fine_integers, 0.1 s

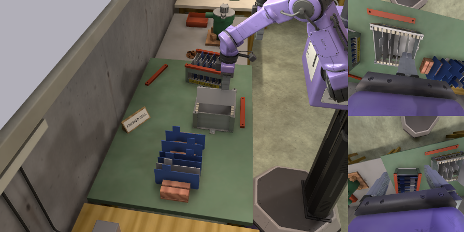R 320 -240 292, 0 0 -100, 0 100 0, 94. L 434 69 198, 0 0 -100, -3 100 0, 1. Base. Camera 406 1103 944, 17 -73 -66, -98 -21 -2
31986,-23988,29170,2,-31402,-15,9400,43391,6929,19782,-483,31406,-71,83,0,0,0

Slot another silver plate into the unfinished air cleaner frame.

31968,-23979,29175,1,-31404,-13,9400,43391,6926,19496,-485,31392,-77,0,0,0,2
